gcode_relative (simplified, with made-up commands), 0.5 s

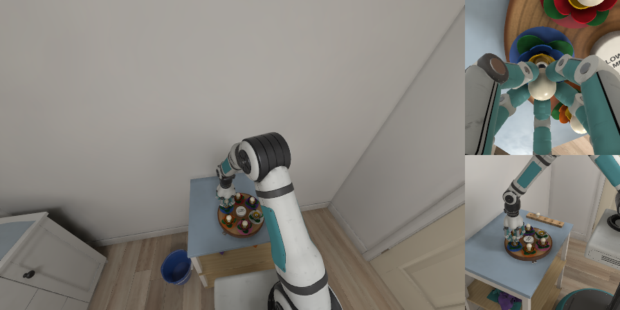R 561 143 89, 0 0 -100, -100 -7 0, 24, tips 0 -20 146, 18 -6 146, 12 16 147, -12 16 146, -19 -6 146. Base. Camera 28 177 873, 77 -10 -63, -13 -99 0

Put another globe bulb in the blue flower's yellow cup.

G91 G1 X0.3 Y-0.2 Z-7.5 A0.0 B0.5 C0.0 S8.4
